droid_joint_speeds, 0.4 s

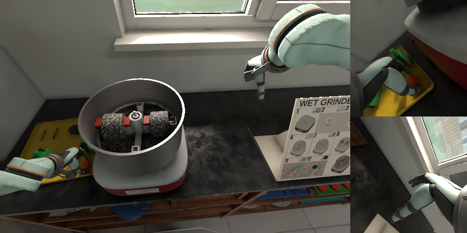R joints 102 84 -76 124 100 -101 92, 492 -269 289, 0 -27 -96, 100 -1 1, 81, tips 13 -11 103, 18 89 104, 3 89 105. L joints 62 89 -91 130 31 -51 116, 415 294 27, 1 -16 -99, -100 -8 0, 24, tips 12 -14 104, 12 -65 106, 6 -36 62. Torso joints 219. Base. Camera 157 -7 559, 65 -7 -75, -8 -100 1

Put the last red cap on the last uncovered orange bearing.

[0.00, 0.00, 0.00, 0.00, 0.00, 0.00, 0.00, 0.00, 0.000, 0.000, 0.000, 0.000, 0.000, 0.000, 0.000, 0.000, 0.000, -0.02, -0.01, 0.00, -0.01, -0.02, 0.01, 0.01, 0.82, 0.000, -0.017, 0.000, 0.000, 0.022, 0.000, 0.000, 0.000, 0.000, 0.000, 0.000, 0.000, 0.000]
